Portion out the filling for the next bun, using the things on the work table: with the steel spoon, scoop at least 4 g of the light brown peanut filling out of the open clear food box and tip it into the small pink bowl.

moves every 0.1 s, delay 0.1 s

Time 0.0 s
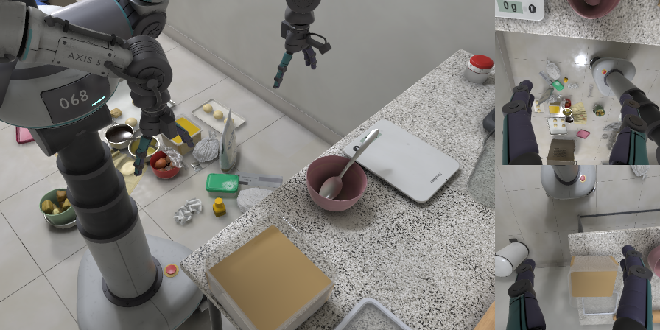C549 R466631368500600500572500569083t500450596i508549597m492549597e417565353 L522632425500600500428500431083t500550596i508451597m492451597e477557428

hold
L501501500498499499500t500498500i500501500m500501500
L503504501494496498500t500490503i500507502m500507502
L506506501490494498500t500499500i500502500m500502500
L508508502488493497500t500497500i500504500m500504500
L509509502486491496500t500499498i500503499m500503499
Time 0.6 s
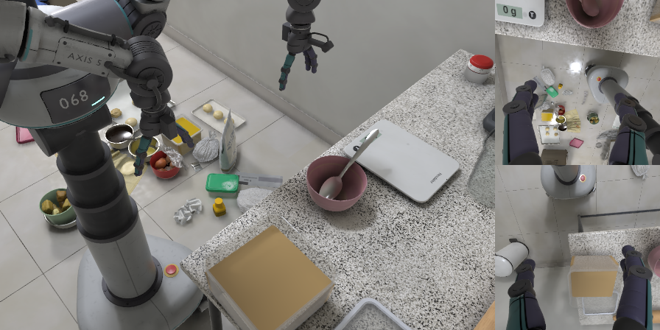C549 R466631368500600500572500569083t500450596i508549597m492549597e417565353 L524634426504599487434493426080t500546597i508455597m492455597e479557435

L509509501485491496500
L509510501485491496500t500497499i500504499m500504499
L509510501485491496500t500496500i500504500m500504500
L510510501485491496500t500496500i500505500m500505500
L510510502485491495500t500496500i500505500m500505500e507514529
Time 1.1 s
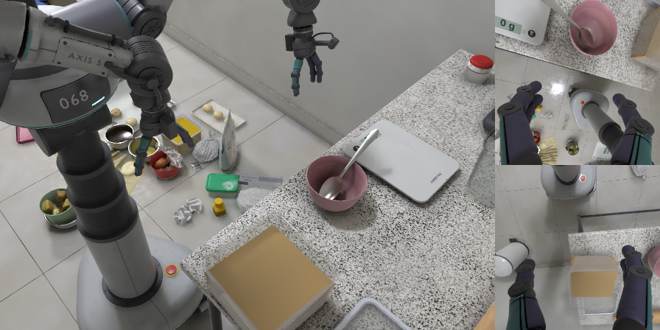C549 R466631368500600500572500569083t500450596i508549597m492549597e417565353 L530640426516591462446476420069t500541596i508461597m492461597e483563451

L509510502485491495500i500505500m500505500e506514523
L508510501485491496500t500497500i500505500m500505500e507513517
L509509501485491496500t500495500i500505500m500505500e507514513
L509510501485491496500t500497500i500505500m500505500e508515512
L509510501485491496500t500494500i500505500m500505500e508517512
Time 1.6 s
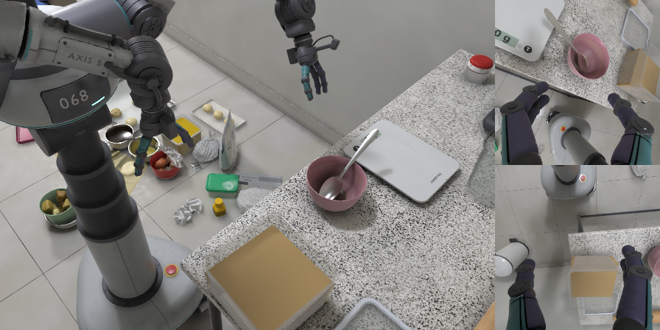C549 R466631368500600500572500569083t500450596i508549597m492549597e417565353 L535645426532575442457456421056t500535596i508468597m492468597e487570460

L509510501485491496500t500497500i500505500m500505500e508518513
L510510501485491496500t500494500i500505500m500505500e508520513
L510510501485490495500t500493500i500505500m500505500e507521513
L509510501485490495500t500490500i500505500m500505500e507523512
L509510501485491496500i500505500m500505500e506524512
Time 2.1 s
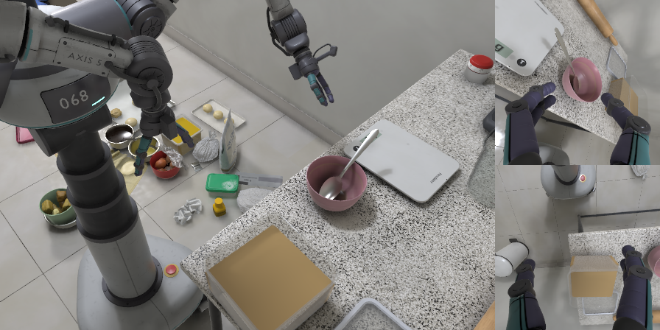C549 R466631368500600500572500569083t500450596i508549597m492549597e417565353 L541650427549553431466438429041t500527596i508474597m492474597e491581467

L509511501485491496500t500496500i500505500m500505500e507525509
L509510500485491496500t500496500i500505500m500505500e507525506
L510510501485491496500t500489497i500508498m500508498e506527506
L510510500485491496500t500499500i500501500m500501500e505527505
L510511498486491496500t500494499i500505499m500505499e503530506
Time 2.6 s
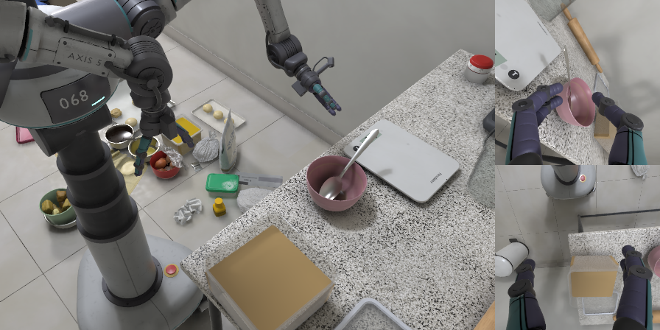C549 R466631368500600500572500569083t500450596i508549597m492549597e417565353 L546655427562531428471424442025t500518595i508482596m492482596e494593471

L511511496487492496500t500503501i500499501m500499501e499536510
L513511492490494497500e495540511
L515511488493497498500e491546512
L515509488496498499500e487544509
L511506493i500499500m500499500e490533504
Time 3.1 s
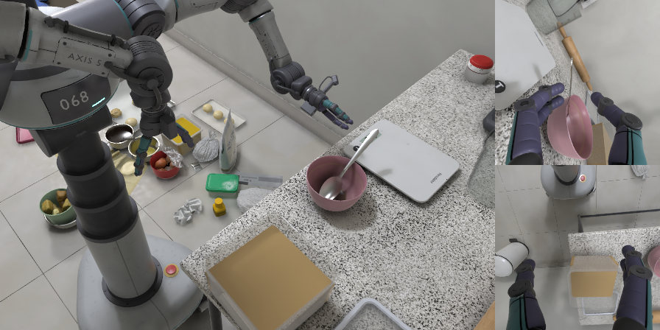C549 R466631368500600500572500569083t500450596i508549597m492549597e417566353 L553661423571514431472415454027t500519596i508482597m492482597e492613475

L506503495e494519501
L502501497e499507499
Le499502500
hold
hold
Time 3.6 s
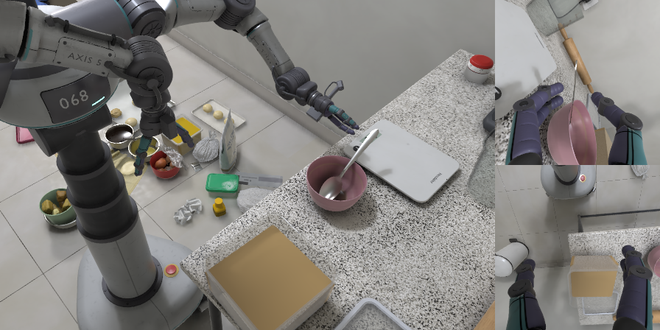C549 R466631368500600500572500569083t500450596i508549597m492549597e417565353 L556663421572513432473415454028t500520596i508481597m492481597e489623476

hold
R499501500
R499504500e500504500 L500499500e502497500
R500508500e500509500 Le505494500
R500512500e500513500 Le507491499
R500514500e500516500 L500499500e510486495
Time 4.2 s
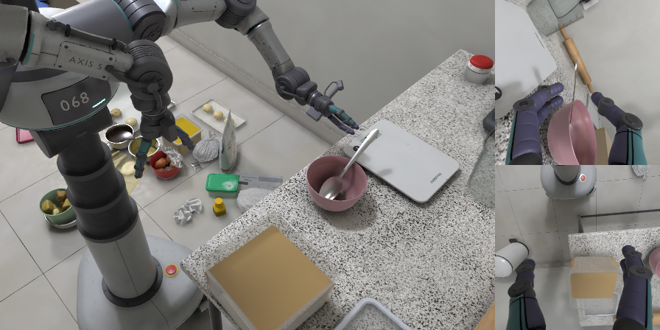C549 R465633368500600500572500569083t500450596i508549597m492549597e417567353 L556663421572513432473415454028t500520596i508481597m492481597e490622476

R500516500e500518500 Le513481489
R500518500e500519500 Le512481486
R500518500e500518500 Le508487486
R499517500e500517500 L500499500e504492490
R499515500e500516500 Le501496493
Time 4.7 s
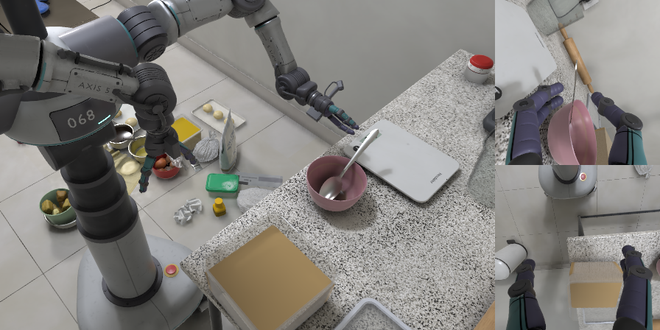C549 R466643368500600500572500569083t500450596i508549597m492549597e417577353 L556663421572513432473415454028t500520596i508481597m492481597e496614471

R500512500e500513500 Le500498495
R500508500e500509500 L500500500e500499497
R500505500
hold
hold
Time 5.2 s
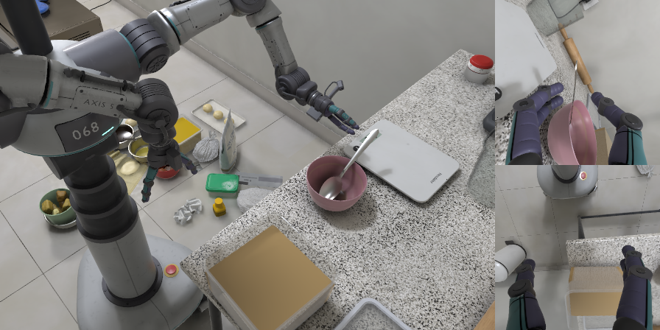C549 R466649368500600500572500569083t500450596i508549597m492549597e417583353 L556663421572513432473415454028t500520596i508481597m492481597e496613469

hold
L504501497t500498500i500502500m500502500
L508502493t500494499i500505499m500505499e503508498
L512503490t500499500i500501500m500501500
L513503489t500497500i500504500m500504500
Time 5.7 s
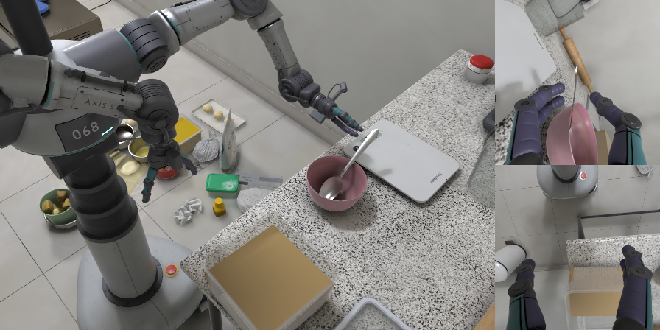C549 R466649368500600500572500569083t500450596i508549597m492549597e417583353 L558663419572513432473415454023t500517595i508483596m492483596e497615468

L512502490t500494498i500505499m500505499
L510501492t500484494i500513496m500513496
L507501494t500499500i500501500m500501500
L504500496t500501501i500500501m500500501
L502499498t500493498i500507498m500507498
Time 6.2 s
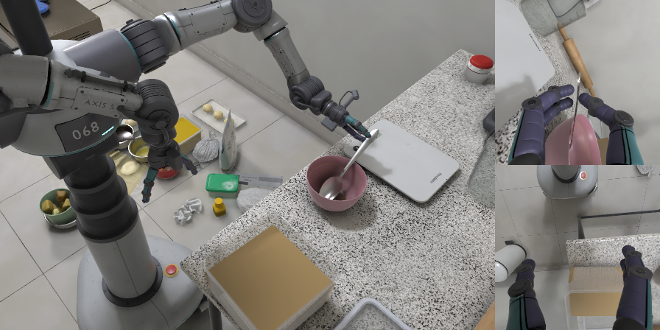C549 R466649368500600500572500569083t500450596i508549597m492549597e417583353 L564664415572513432473415454010t500510594i508489596m492489596e499620465

Lt500503502i500499501m500499501
L500500500t500496499i500504499m500504499
Lt500504503i500497502m500497502
Lt500498501i500502501m500502501
Lt500499502i500502501m500502501
Lt500497501i500504501m500504501
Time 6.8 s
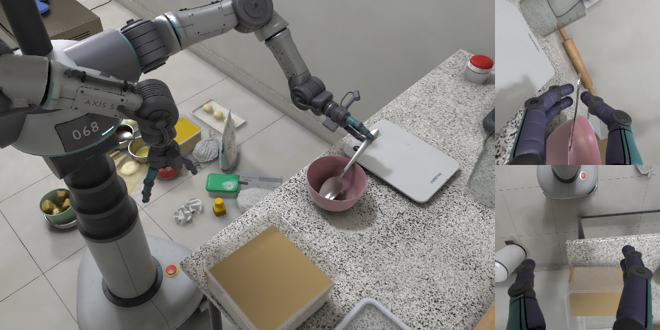C549 R466649368500600500572500569083t500450596i508549597m492549597e417583353 L564664415572513432473415454005t500508596i508492597m492492597e499620465

Lt500496500i500505500m500504500
Lt500495500i500505500m500505500
Lt500493497i500505498m500505498
Lt500480487i500516491m500516491
Lt500471473i500525482m500524482
Lt500470469i500527479m500526479
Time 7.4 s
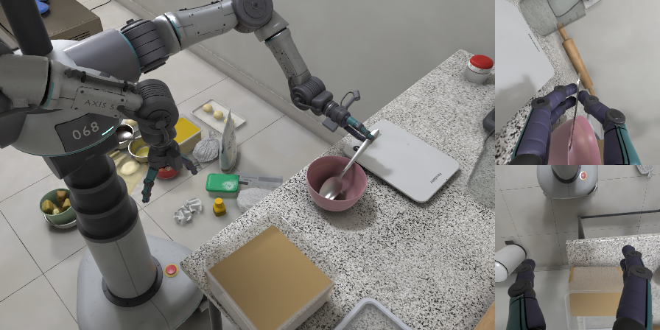C549 R466649368500600500572500569083t500450596i508549597m492549597e417583353 L564664415572513432473415454000t500504596i508495597m492496597e499620465

Li500527479m500527479
L499498499t500472471
L499492498500500501500t500472473i500528478e496500507
L500484497499500501500t500473474e494498510
L500475495498500502500t500474476m500529477
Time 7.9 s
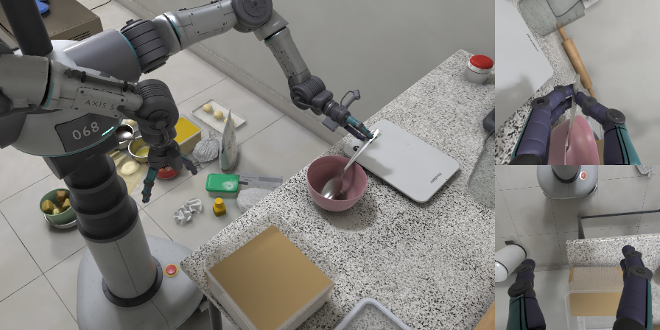C549 R466649368500600500572500569083t500450596i508549597m492549597e417583353 L564662414572514432473415455000t500501593i508495597m492494597e498620467

L500470493498500502500
L499468491498501502500
L498469489499501502500e499472491
L494471482499502501500t500475477i500529477m500530476e500470486
L490474473499503501500
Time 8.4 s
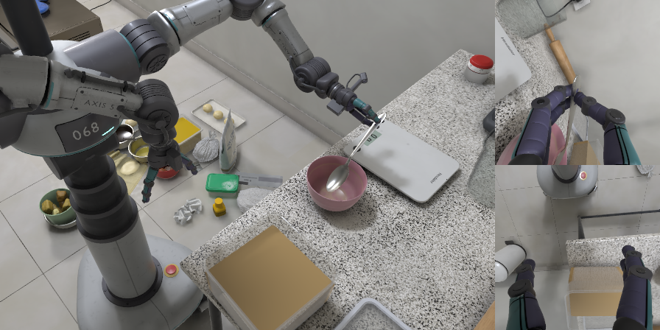C549 R466649368500600500572500569083t500450596i508549597m492549597e417583353 L564648410571514431476413457000t500501593i508495597m492495597e496611467

L487477464500504500500
L484480458501505499500
L481482455501506498500
L481483454501507498500
L481484454502507498500t500475478i500529476m500530475
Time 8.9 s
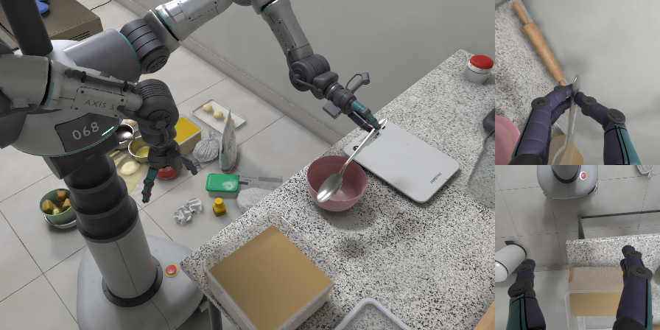C549 R466649368500600500572500569083t500450596i508549597m492549597e417583353 L555635387564514425470414459000t500501593i508495597m492495597e497596452

L480487453502507497500
L480492453502508495500
L480496454503509494500
L480499457503509494500
L482500462503508494500
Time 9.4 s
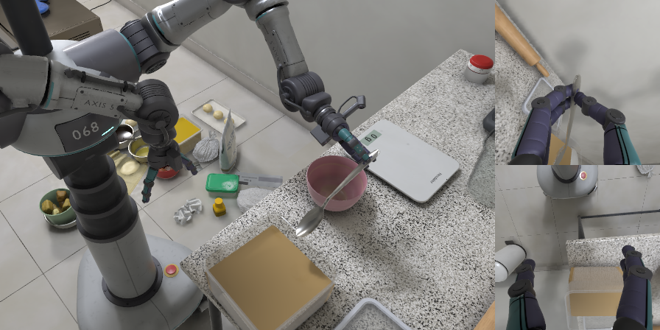C549 R466649368500600500572500569083t500450596i508549597m492549597e417583353 L545630362553513416458419460000t500502593i508495597m492495597e496592432

L487500472502505496500t500475479m500530474
L492500483501503498500
L496500493
hold
hold
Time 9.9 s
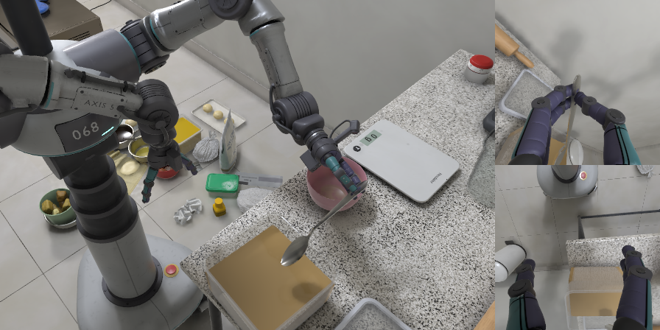C549 R466649368500600500572500569083t500450596i508549597m492549597e417583353 L540630351548513413451422461000t500502594i508495597m492495597e495592425

hold
hold
L498508499504498499500
L496518498508495499500t500475480i500529475m500530473
L493526497510493500500
L492530497511492501500
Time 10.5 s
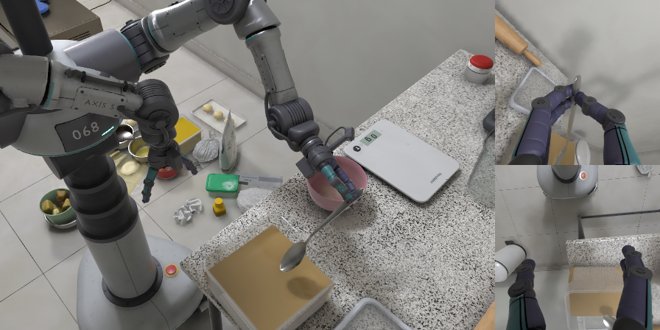C549 R466649368500600500572500569083t500450596i508549597m492549597e417583353 L538638350553521418453427451000t500502594i508496597m492495597e492591419

L491531497508494501500
L491529496504497502500e491509474
L491525497501499503500e489509474
L490520496499500504500e489509477
L491515496497500507500e495507487
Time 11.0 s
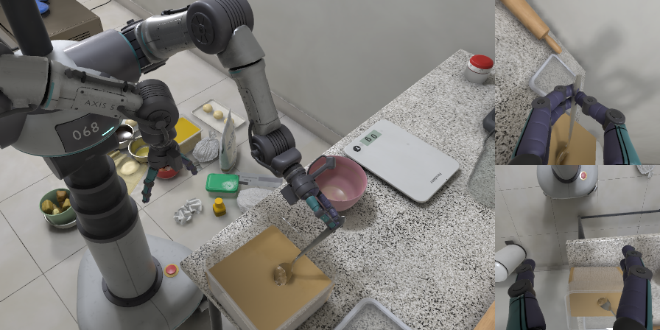C549 R466649368500600500572500569083t500450596i508549597m492549597e417583353 L534652348557529423459428443000t500502594i508496597m492495597e487595405

L492511497496500509500
L494508498495500512500
L497505499494500514500
L501503501493500516500
L504501502493500517500
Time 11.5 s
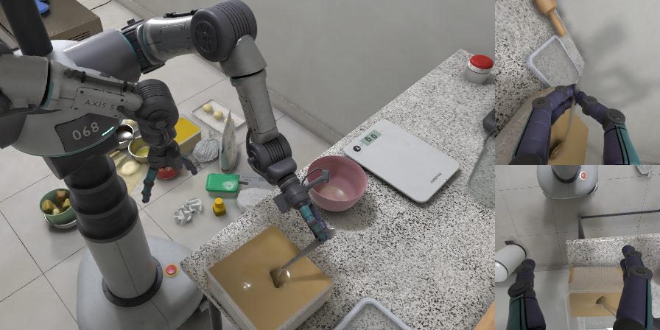C549 R466649368500600500572500569083t500450596i508549597m492549597e417583353 L531657347549533420478415452000t500503594i508496596m492495597e491598408

L507496504494500516500
L508490506494500515500
L510481510495500512500
L512474514496500509500m500531472
L514473521498499505500
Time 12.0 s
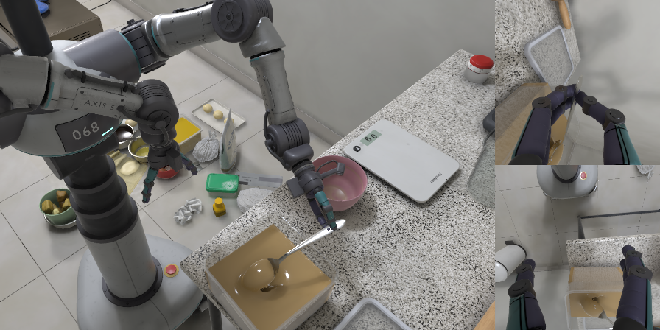C549 R466649368500600500572500569083t500450596i508549597m492549597e417583353 L536650351541536416500408461000t500503595i508497596m492495597e497597422

L517475527
L521481535500498499500
L524488542501496498500
L526492546502496496500e504513547
L526493546502496495500e504524551
